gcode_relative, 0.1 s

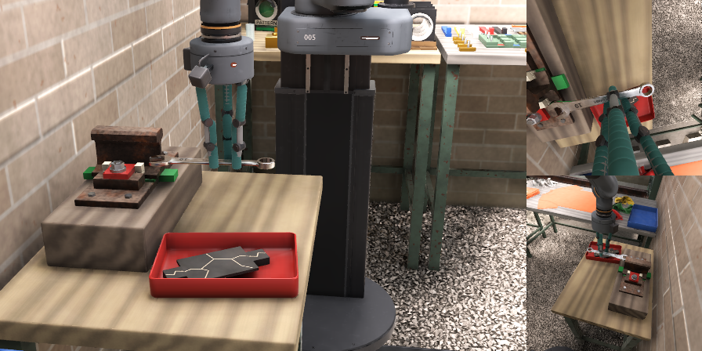R 584 -131 146, 0 0 -100, -53 85 0, 28. Base. Camera 1583 81 521, -92 -14 -37, -14 99 -1

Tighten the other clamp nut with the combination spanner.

G91 G1 X-5.6 Y-7.8 Z0.0 A0.1 B0.2 C2.5 S0.0
